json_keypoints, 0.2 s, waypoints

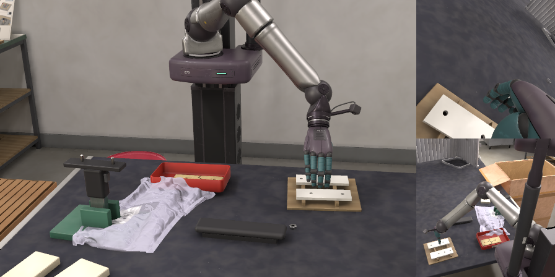R 492 457 78, 0 0 -100, 99 14 0, 75, tips 15 2 124, 21 92 125, 4 92 126, -13 92 122, -28 92 108. Camera 2040 571 791, -90 -26 -36, -26 96 -4
{"arm": {"points": [492.0, 456.8, 198.5, 445.3, 450.5, 78.4, 539.1, 463.3, 78.5], "thumb": [15.1, 2.0, 123.9], "index": [21.5, 91.7, 125.4], "middle": [3.7, 91.8, 125.6], "ring": [-12.5, 92.4, 122.0], "little": [-27.6, 91.9, 108.2]}}

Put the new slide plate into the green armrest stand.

{"arm": {"points": [493.4, 457.4, 179.3, 446.3, 451.1, 59.3, 540.8, 464.0, 59.4], "thumb": [15.1, 1.2, 124.7], "middle": [3.8, 92.7, 125.6], "ring": [-12.5, 93.0, 121.9], "little": [-27.9, 93.7, 108.1]}}
